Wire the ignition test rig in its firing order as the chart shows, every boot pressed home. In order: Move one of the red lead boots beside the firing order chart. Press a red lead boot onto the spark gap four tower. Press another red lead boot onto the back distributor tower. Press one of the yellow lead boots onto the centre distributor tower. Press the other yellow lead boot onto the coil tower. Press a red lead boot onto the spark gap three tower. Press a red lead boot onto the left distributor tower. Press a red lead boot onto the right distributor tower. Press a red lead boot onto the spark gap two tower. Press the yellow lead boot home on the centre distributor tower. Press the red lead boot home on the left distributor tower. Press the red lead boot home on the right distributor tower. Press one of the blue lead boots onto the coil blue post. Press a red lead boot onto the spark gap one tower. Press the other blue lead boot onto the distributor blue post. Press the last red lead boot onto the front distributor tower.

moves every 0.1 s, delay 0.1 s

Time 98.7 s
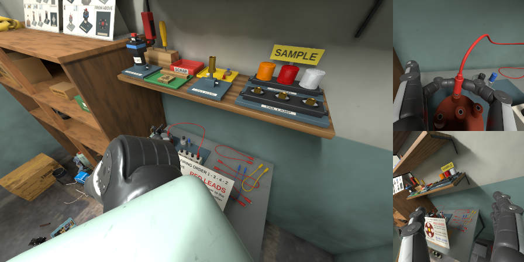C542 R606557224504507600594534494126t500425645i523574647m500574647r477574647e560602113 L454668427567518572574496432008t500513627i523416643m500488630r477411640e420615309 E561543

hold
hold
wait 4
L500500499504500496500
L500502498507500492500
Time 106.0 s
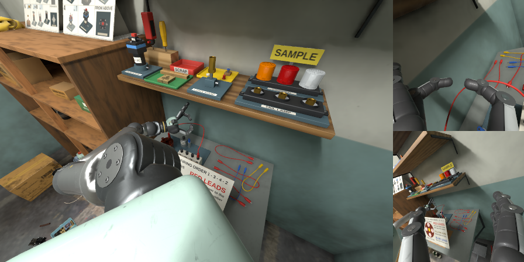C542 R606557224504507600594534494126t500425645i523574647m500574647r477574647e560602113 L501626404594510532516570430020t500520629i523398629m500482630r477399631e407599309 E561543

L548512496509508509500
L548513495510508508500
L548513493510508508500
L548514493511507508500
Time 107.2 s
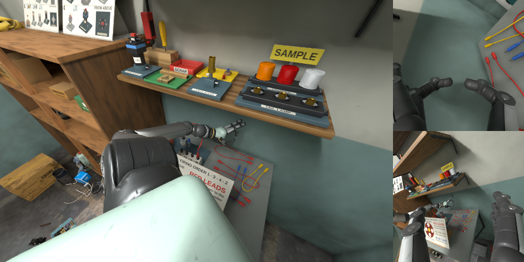C542 R606557223504507600594534494126t500425645i523574647m500574647r477574647e560602113 L564649393592537510465592482020t500520629i523398629m500482630r477400631e436600345 E561543

L544521483518511512500
L544522482518512514500
L543523482518513515500
L541523482518513515500
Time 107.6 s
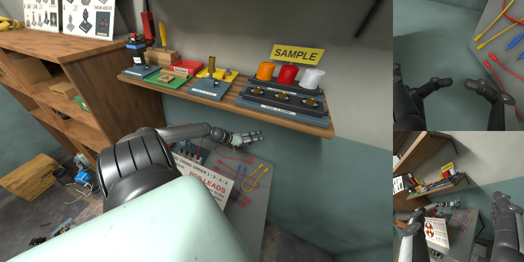C542 R606557223504507600594534494126t500425645i523574647m500574647r477574647e560602113 L583659386585552506447584514020t500519629i523397629m500482630r477400631e454604351 E561543

L538524483518513516500
L536525484518513516500
L534526486518513517500
L531527487517512517500
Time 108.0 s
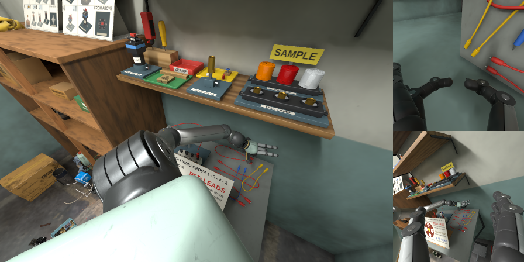C542 R606557223504507600594534494126t500425645i523574647m500574647r477574647e559602113 L599671380571570507436561546020t500519629i523397629m500482630r477400631e476606352 E561543

L528527489516511516500
L524528489516511516500
L520526490515510515500
L516523492513509513500
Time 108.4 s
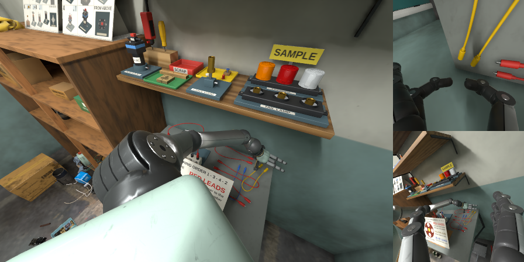C542 R606557223504507600594534494126t500425645i523574647m500574647r477574647e559602113 L609684376555582515434532568020t500519629i523397629m500482630r477400631e497607349 E561543

L512520494511507510500
L508517495509505508500
L505512496507504506500
L503507498505502503500
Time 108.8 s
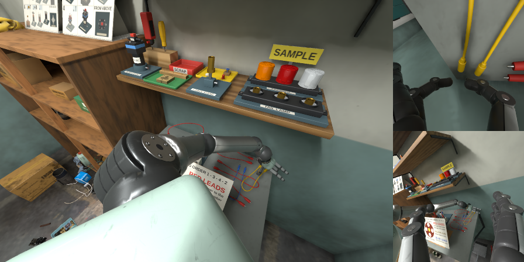C542 R605557223504507600594534494126t500425645i523574647m500574647r477574647e559602113 L614692374546586522438514577020t500519629i523397629m500482630r477400631e508606344 E561543

L500503499502501501500
L499500500
hold
hold
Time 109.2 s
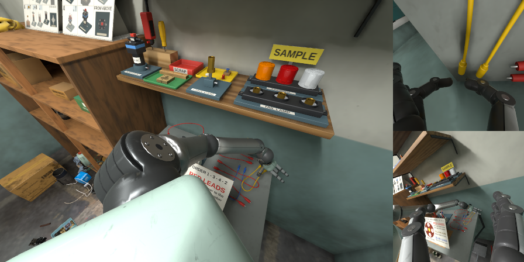C542 R605557223504507600594534494126t500425645i523574647m500574647r477574647e559602113 L614693374545586523439512578020t500519629i523397629m500482630r477400631e509606344 E561543

hold
hold
hold
L498499499
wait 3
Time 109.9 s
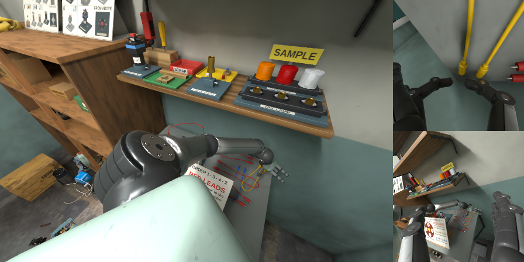C542 R605557223504507600594534494126t500425645i523574647m500574647r477574647e559602113 L614693373546586523439512578020t500519629i523397629m500482630r477400631e509606344 E561543

L503501505t500502500m500498500
L508503510
L513505512501500499500
L512506512
L508507509501500499500
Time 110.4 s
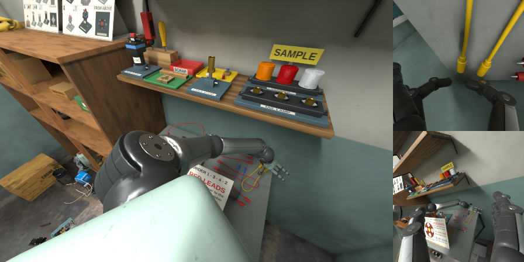C542 R606557223504507600594534494126t500425645i523574647m500574647r477574647e559602113 L618695378546586523439512578023t500521629i523397629m500480630r477400631e518604340 E561543

L502509504
L496508499
L492505495
L488503493
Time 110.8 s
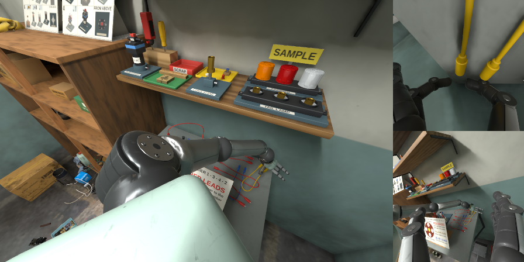C542 R605557223504507600594534494126t500425645i523574647m500574647r477574647e559602114 L619699379547585524439512578023t500521629i523397629m500480630r477400631e519605338 E561543

L487501490
L487500490
L488500491
L491501494
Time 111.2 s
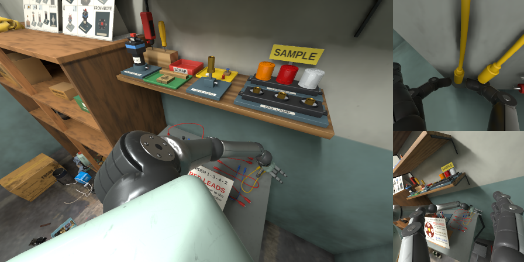C542 R605557223504507600594534494126t500425645i523574647m500574647r477574647e559602113 L615699375546585524439511578023t500521629i523397629m500480630r477400631e511608341 E561543

L495502497
hold
Lt500501501
hold
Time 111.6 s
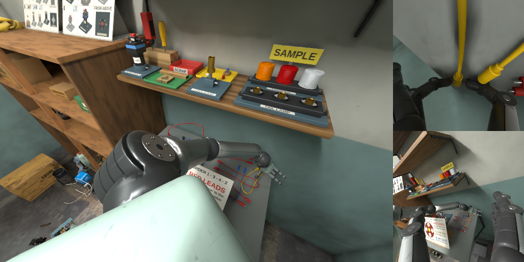C542 R606557223504507600594534494126t500425645i523574647m500574647r477574647e559602114 L614700374546585524439511578023t500521628i523397629m500480630r477400631e510608341 E561543

hold
L498502499t500497501m500503500r500498498
Lt500496501m500505500
L498503499t500496501
Lt500497501m500505501
Lt500497501m500505500
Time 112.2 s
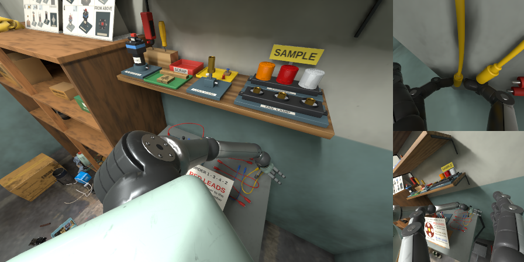C542 R606557223504507600594534494126t500425645i523574647m500574647r477574647e559602114 L613700375546585524439511578015t500517628i523397629m500485630r477400632e510608341 E561543

Lm500499500
Lt500497501m500498500
Lt500497501m500498500
L499500498t500497501
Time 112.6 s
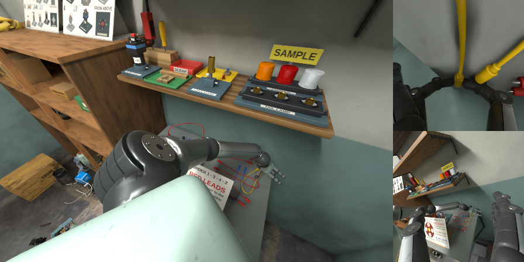C542 R606557223504507600594534494126t500425645i523574647m500574647r477574647e559602114 L613700375546585524439511578013t500515628i523397629m500484631r477400632e510608341 E561543

L499497498t500501500m500501499
L500492499t500496497i500503503m500511495r500499499
L500487499t500490493i500505504m500520488r500502501
L499484500t500491494i500506505m500516491r500505504
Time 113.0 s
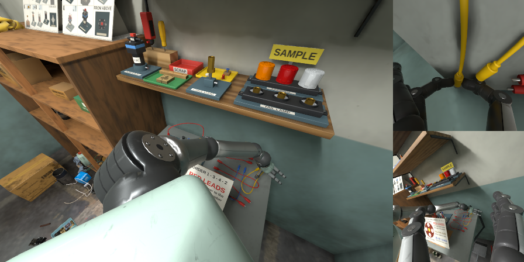C542 R605557223504507600594534494126t500425645i523574647m500574647r477574647e559602113 L613697374546585524439511578009t500514628i523399631m500487629r477402633e508608342 E561543

L498484500t500493496i500506505m500511495r500507505
L499489500i500506505r500505504
Li500507505
Lt500493496i500507505
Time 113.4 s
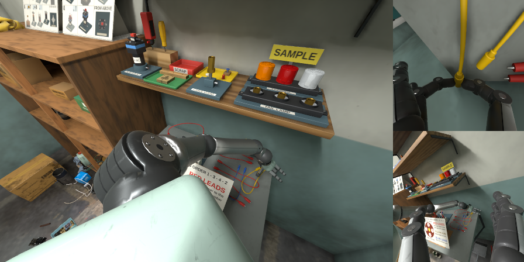C542 R606557223504507600594534494126t500425645i523574647m500574647r477574647e559602113 L613693374547585524439511578008t500514628i523407637m500488630r477411640e507607344 E561543

Li500507504m500511494r500500499
L499498499500499499500t500492496i500507504
L497494498497498498500i500507504
L495488496494497496500i500507504
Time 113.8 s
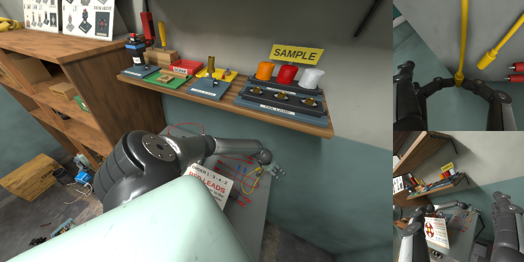C542 R605557223504507600594534494126t500425645i523574647m500574647r477574647e559602113 L613692374547585523438513577008t500513628i523415641m500487630r477415643e506607344 E561543

L492477492489496492500i500507503m500512494
L488469488484494489500
L486462486480492488500i500503501m500513493
L486459484478491487500t500490494m500516490r500495497
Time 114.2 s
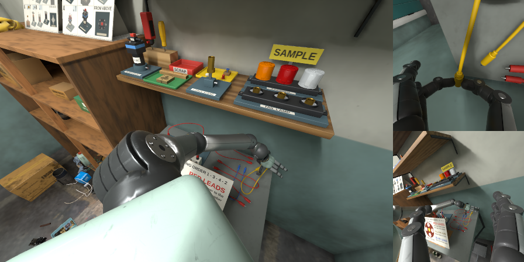C542 R605557223504507600594534494126t500425645i523574647m500574647r477574647e559602113 L609680369558581510435538566009t500513628i523422645m500487630r477416643e493608349 E561543

L486458484477491486500t500488493m500519488e465499508
L486459483477491487500t500487491m500521486
L486458483477491487500t500485490m500523484
L486459483476492488500t500484489m500525482
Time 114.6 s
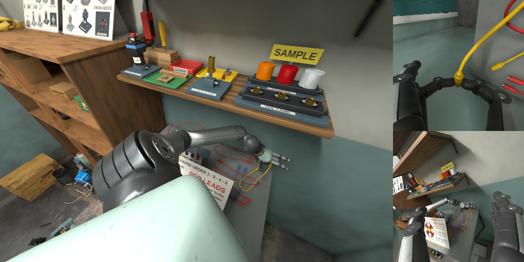C542 R606557223504507600594534494126t500425645i523574647m500574647r477574647e559602113 L604662361572569494438568539009t500513628i523422645m500487630r477412640e478608351 E561543

L487460484476493489500
L487460484476493489500t500483489m500526482
L487460484475493489500
L488460483475494490500
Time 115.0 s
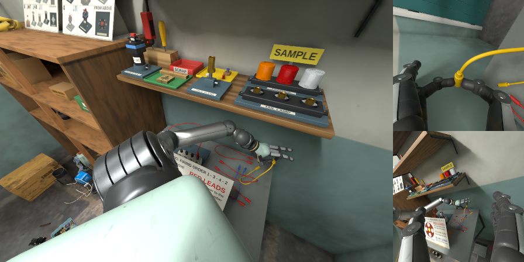C542 R606557223504507600594534494126t500425645i523574647m500574647r477574647e559602113 L599644354584551481448585504008t500513629i523422645m500487631r477411640e465609349 E561543

L488460483475494490500
L488460483475494490500
L487460482475495490500
L487460483475496490500
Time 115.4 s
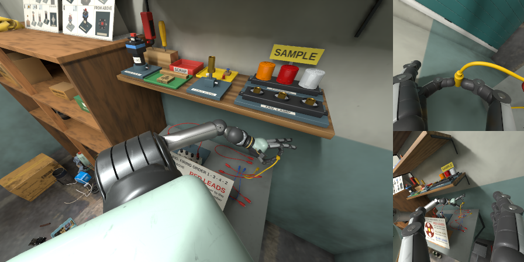C542 R606557223504507600594534494126t500425645i523574647m500574647r477574647e560602113 L594627347591530473462587468008t500513629i523422645m500487631r477411640e456612344 E561543

L485461484474496490500
L483461485474496490500
L480464487474496490500
L478466491474496489500
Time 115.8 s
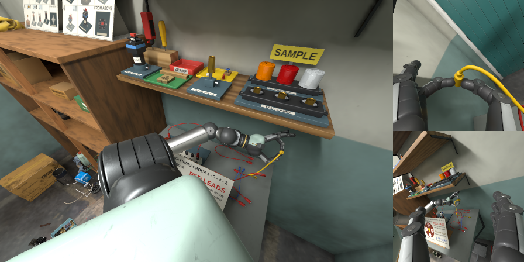C542 R606557223504507600594534494126t500425645i523574647m500574647r477574647e560602113 L587610340596506472477572434008t500513629i523422645m500487631r477411640e448619333 E561543

L474470495475496489500t500483488m500527480
L470475499475495489500
L464482506477494489500
L459489512480494490500
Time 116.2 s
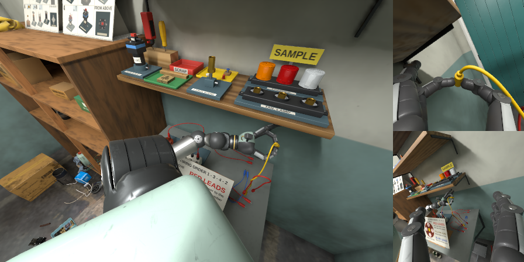C542 R606557223504507600594534494126t500425645i523574647m500574647r477574647e560602113 L574599341597482482492546411008t500513629i523422645m500487631r477411640e439625315 E561543

L456498518486494493500
L456505524491493497500
L456509528494493500500
L457510530497494503500
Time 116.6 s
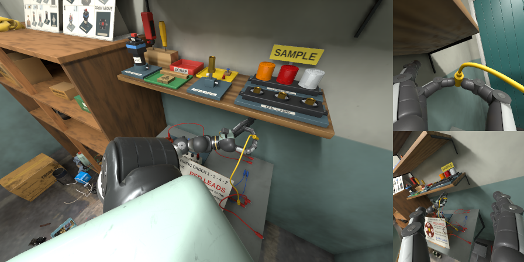C542 R606557224504507600594534494126t500425645i523574647m500574647r477574647e560602114 L555600351597475495503531405008t500513629i523422645m500487631r477411640e429624302 E561543

L459510531499494505500
L459510532500494505500
L459509531499493505500
L459508531498492505500t500486490i500502501m500523484r500501500
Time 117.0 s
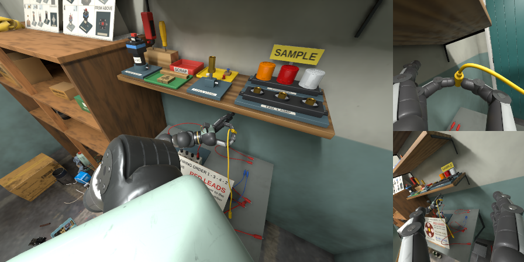C542 R606557224504507600594534494126t500425645i523574647m500574647r477574647e560602113 L538604364598482505510530405008t500513629i523422645m500487631r477411640e420617299 E561543

L458507532497492505500t500488492m500520487
L461506530497492504500t500489494m500517490
L476504518498495502500t500491495m500515492
L492501506m500514492
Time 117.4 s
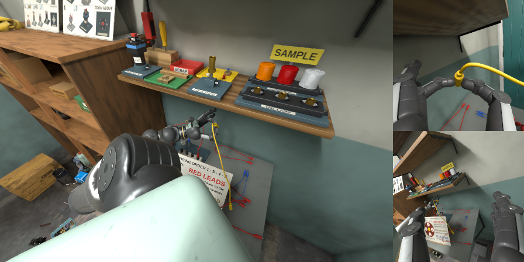C542 R606557224504507600594534494126t500425645i523574647m500574647r477574647e560602114 L523607376598488515518527406008t500513629i523424646m500487631r477417644e415613296 E561543

Li500499500r500495497
hold
hold
hold
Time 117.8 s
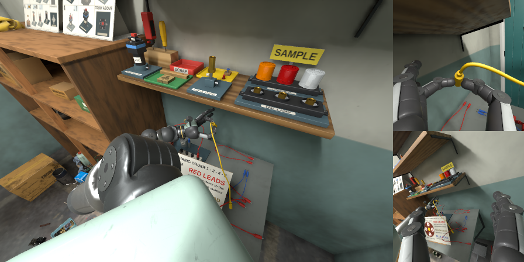C542 R606557224504507600594534494126t500425645i523574647m500574647r477574647e560602114 L523607376598488516518527406008t500513629i523422645m500487631r477414642e415613296 E561543

L503497495500500499500
L509495490500501498500
L518491481501502496500
L525488474502503494500
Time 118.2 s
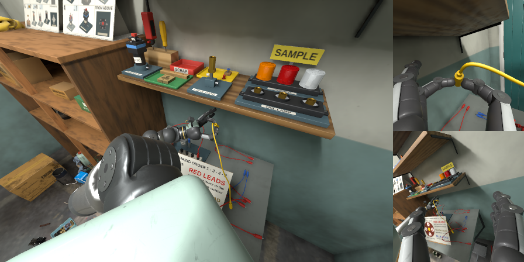C542 R606557224504507600594534494126t500425645i523574647m500574647r477574647e560602113 L528605372598485514518527405008t500513629i523422645m500487631r477413641e417615295 E561543

L532487469503503493500
L536488467503503493500
L539491466502503494500t500490494m500516491e518514495
L540494468502503495500
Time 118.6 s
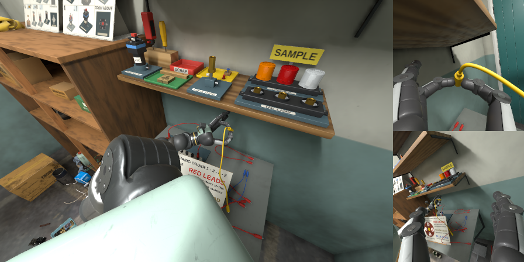C542 R606557224504507600594534494126t500425645i523574647m500574647r477574647e560602114 L543600358596475509516529406008t500513629i523422645m500487631r477413641e424622292 E561543

L541496470502502496500t500491494m500515491
L543497472502502498500t500491495
L544498478503503501500t500490493m500517489
L543501487504503503500t500488492m500519487
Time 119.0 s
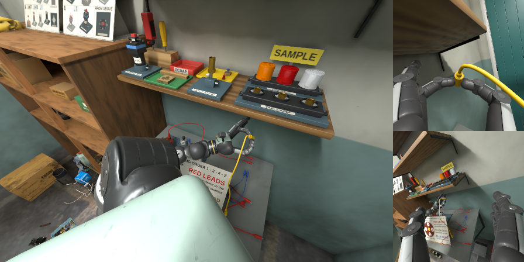C542 R606557224504507600594534494126t500425645i523574647m500574647r477574647e560602114 L562599347596471505514532406008t500513629i523422645m500487631r477413641e435629294 E561543

L536504504505501505500t500486491m500522485
L526506520506500507500t500485490m500524483
L510508534505498508500t500483489m500526481
L496508542503497507500t500483488m500527480
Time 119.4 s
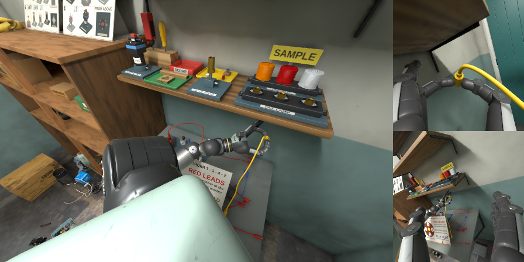C542 R606557224504507600594534494126t500425645i523574647m500574647r477574647e559602114 L573602353598480503511541409008t500513629i523422645m500487631r477413641e442630306 E561543

L483507545502495506500t500484489m500525482
L477505541501495505500t500487491i500502501m500521486r500500499
L483502525t500491494i500503501m500516491
Lt500492495i500502500m500515492
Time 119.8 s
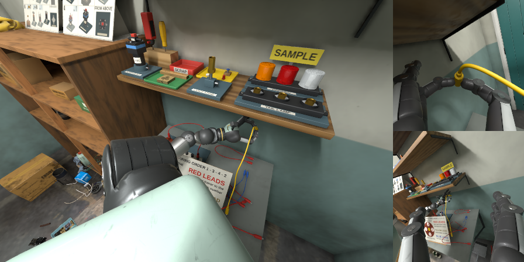C542 R606557223504507600594534494126t500425645i523574647m500574647r477574647e560602113 L567605369599486508513543411008t500513629i523424646m500487631r477415643e440626313 E561543

L500499500500499500500i500500499r500497498
L500499499i500498499r500495497
hold
hold
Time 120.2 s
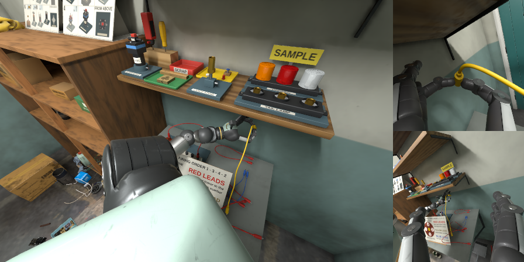C542 R606557224504507600594534494126t500425645i523574647m500574647r477574647e560602114 L567605370599486509514543411008t500513629i523423645m500487632r477415643e439626313 E561543

hold
hold
hold
hold
hold
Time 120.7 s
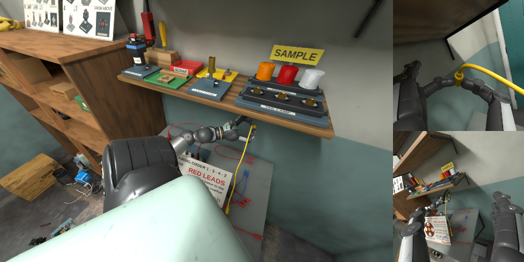C542 R606557224504507600594534494126t500425645i523574647m500574647r477574647e560602114 L567605370599486509514543411008t500513629i523423645m500487632r477413642e440626313 E561543

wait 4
L504499501496499500500
L511498502492498500500
L520497505487495499500
L526497508482492499500
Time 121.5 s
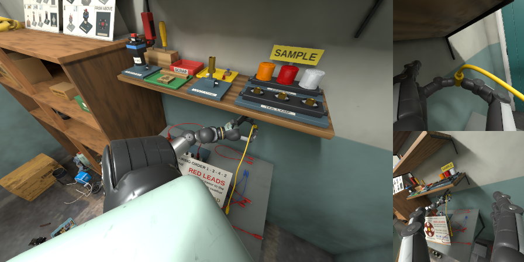C542 R606557224504507600594534494126t500425645i523574647m500574647r477574647e560602113 L571604371598487512516536408008t500513629i523423645m500487632r477413642e445629312 E561543

L526497513480489499500t500491494m500516490
L522499517479487499500t500489493i500499500m500518488
L509502524482485500500t500487492m500521486
L495504531486484502500t500486490m500523483
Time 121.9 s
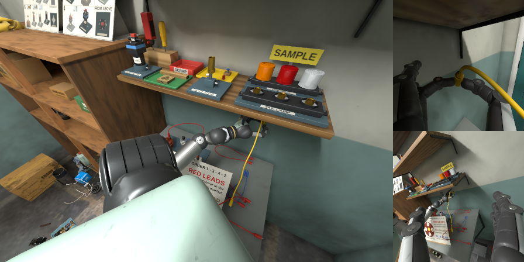C542 R606557223504507600594534494126t500425645i523574647m500574647r477574647e559602114 L581604378595491531532507405008t500513629i523422645m500487632r477413642e458635308 E561543

L481504535491483503500t500484489m500525481
L473504533495484503500t500483488m500527479
L480504520498490503500
Lt500484489i500501500m500526481
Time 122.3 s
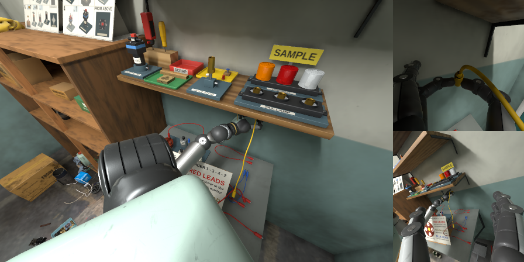C542 R606557223504507600594534494126t500425645i523574647m500574647r477574647e559602114 L573607392585500553553498415008t500513629i523422645m500487632r477413641e460636305 E561543

Lt500486490m500523483
L500499500t500489493i500503501m500518488r500500499
Lt500491494m500515491
Li500501500r500499499
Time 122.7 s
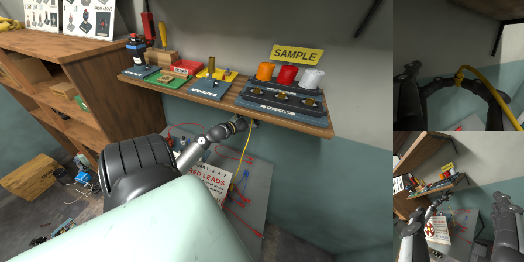C542 R606557224504507600594534494126t500425645i523574647m500574647r477574647e559602114 L573607393584501554554498416008t500513629i523424646m500487632r477415642e460636305 E561543

Li500499500r500496498
hold
L501499497500501500500
L504499493500502500500
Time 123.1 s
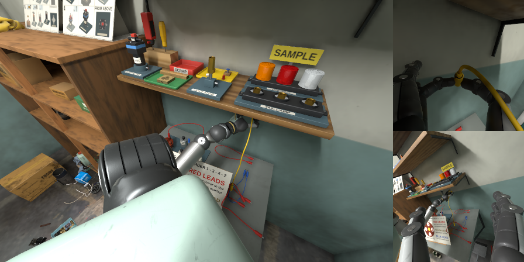C542 R606557223504507600594534494126t500425645i523574647m500574647r477574647e560602114 L573607393584501554554498416008t500513629i523423646m500487632r477413642e460636305 E561543

L509499487500505500500
L513499481500507500500e498499505
L516499477500508500500
L518499475500509501500
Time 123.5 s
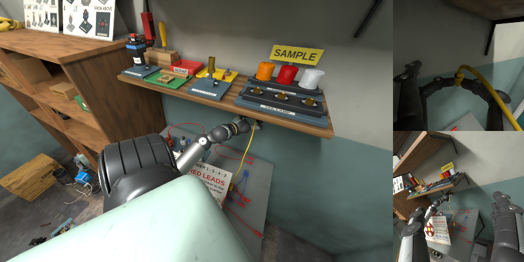C542 R606557223504507600594534494126t500425645i523574647m500574647r477574647e560602114 L578607386588501547547499412008t500513629i523423646m500487632r477412641e460636307 E561543

L519498474500510501500
L520499473500510501500
L518499475501509500500
L515499478501508500500
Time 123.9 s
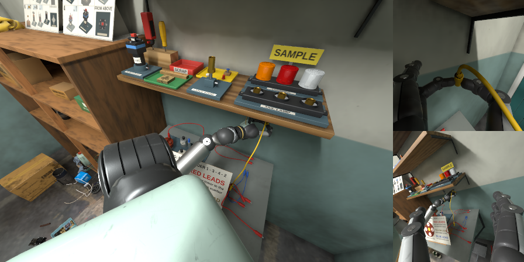C542 R606557223504507600594534494126t500425645i523574647m500574647r477574647e560602114 L587607375594502534534499406008t500513629i523423646m500487632r477412641e462635309 E561543

L510499484500506501500
L506499490500504501500
L503499495500502500500
hold
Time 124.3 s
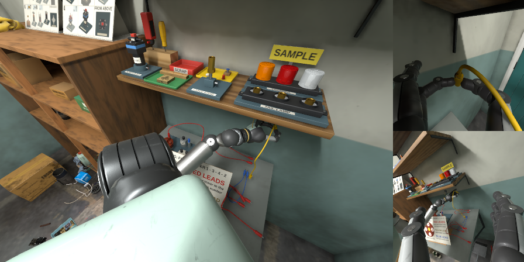C542 R606557223504507600594534494126t500425645i523574647m500574647r477574647e559602114 L591606369596502527527500404008t500513629i523423646m500487632r477412641e464635310 E561543

hold
hold
hold
hold
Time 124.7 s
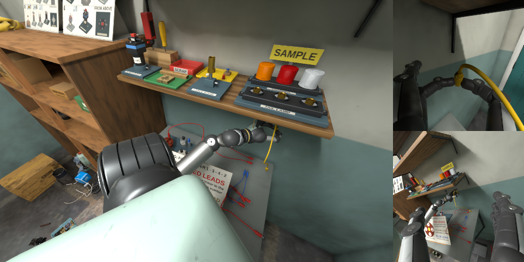C542 R606557223504507600594534494126t500425645i523574647m500574647r477574647e559602114 L592606368596502527527500404008t500513629i523423646m500487632r477412641e464635310 E561543

hold
hold
hold
hold
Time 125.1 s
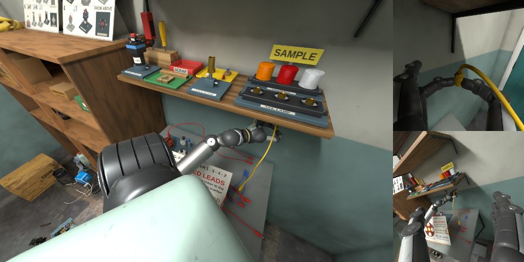C542 R606557223504507600594534494126t500425645i523574647m500574647r477574647e559602114 L592606368596502527527500404008t500513629i523423646m500487632r477412641e464635310 E561543

hold
hold
hold
hold
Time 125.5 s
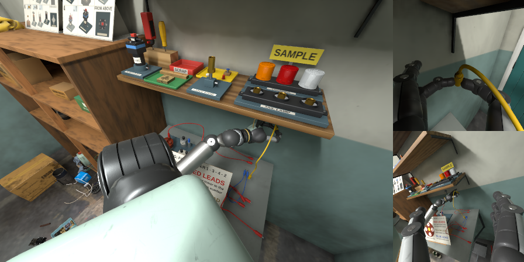C542 R606557223504507600594534494126t500425645i523574647m500574647r477574647e559602114 L592606368596502527527500404008t500513629i523423646m500487632r477412641e464635310 E561543

hold
hold
hold
hold
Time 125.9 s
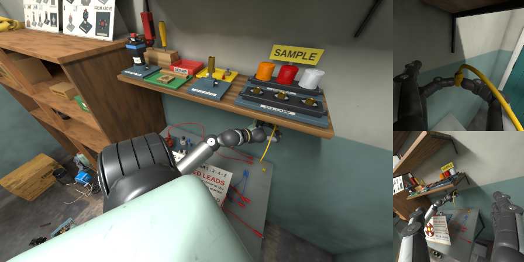C542 R606557223504507600594534494126t500425645i523574647m500574647r477574647e559602114 L592606368596502527527500404008t500513629i523423646m500487632r477412641e464635310 E561543

hold
hold
hold
hold
